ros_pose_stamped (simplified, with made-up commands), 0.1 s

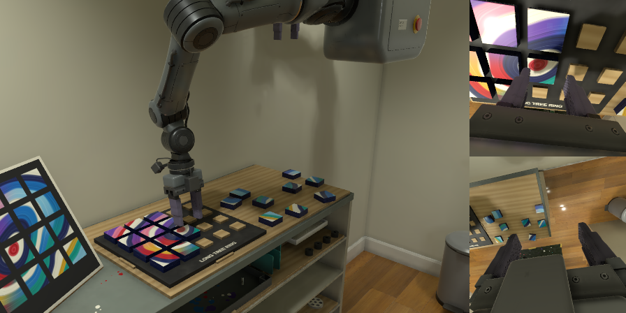R 407 -157 508, 0 0 -100, 0 -100 0, 94. L 239 490 72, -16 1 -99, -6 -100 0, 54. Base. Camera -545 1195 577, 63 -71 -31, -75 -66 1
right_pose: {position: {x: 0.4067, y: -0.1568, z: 0.5082}, orientation: {x: -1.000, y: 0.000, z: 0.000, w: 0.000}}
right_gripper: {position: 0.0940}
left_pose: {position: {x: 0.2390, y: 0.4898, z: 0.0716}, orientation: {x: -0.996, y: 0.029, z: 0.082, w: 0.002}}
left_gripper: {position: 0.0543}
base: {forward: 0.0000, left: 0.0000, turn_left: 0.000}

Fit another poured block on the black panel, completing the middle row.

right_pose: {position: {x: 0.4068, y: -0.1570, z: 0.5083}, orientation: {x: -1.000, y: 0.000, z: 0.000, w: -0.001}}
left_pose: {position: {x: 0.2382, y: 0.4529, z: 0.0746}, orientation: {x: -0.991, y: 0.115, z: 0.071, w: 0.009}}
left_gripper: {position: 0.0642}
base: {forward: 0.0000, left: 0.0001, turn_left: 0.000}
